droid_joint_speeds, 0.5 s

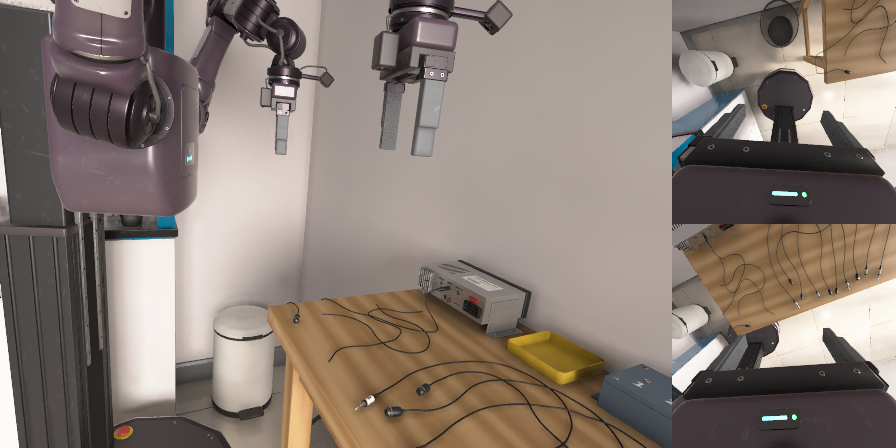R joints -11 145 22 97 -84 53 117, 437 -350 319, 0 0 -100, 0 -100 0, 110. L joints 162 22 -112 123 -53 59 -162, 305 33 284, 0 0 -100, 0 -100 0, 110. Torso joints 634. Base. Camera 282 -794 322, 18 96 -23, 98 -16 9

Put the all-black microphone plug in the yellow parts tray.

[0.00, 0.00, 0.00, 0.01, 0.00, 0.00, 0.01, 0.00, 0.00, 0.00, 0.00, 0.00, 0.00, 0.00, 0.00, 0.00, -0.076, 0.000, 0.000, 0.000]
